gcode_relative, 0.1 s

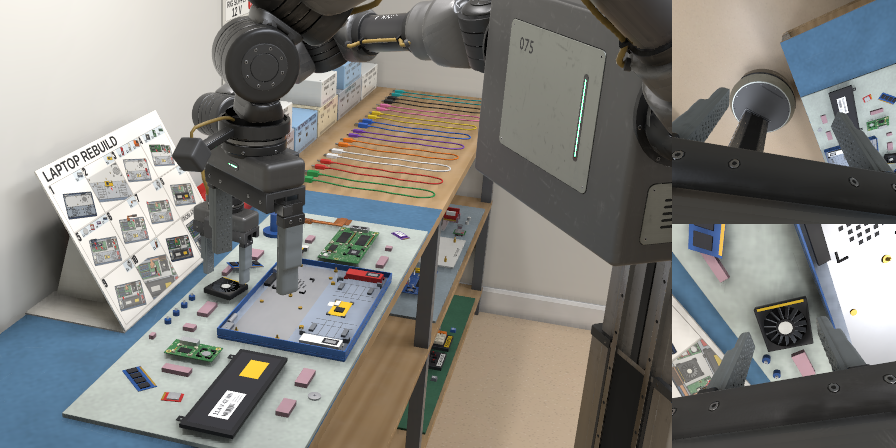R 421 -528 54, 0 0 -100, -67 74 1, 67. L 531 124 370, 0 0 -100, 34 -94 0, 110. Base. Camera 742 982 766, -31 -88 -37, -95 31 4

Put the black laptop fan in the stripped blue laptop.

T1 G91 G1 X0.5 Y-0.2 Z-1.6
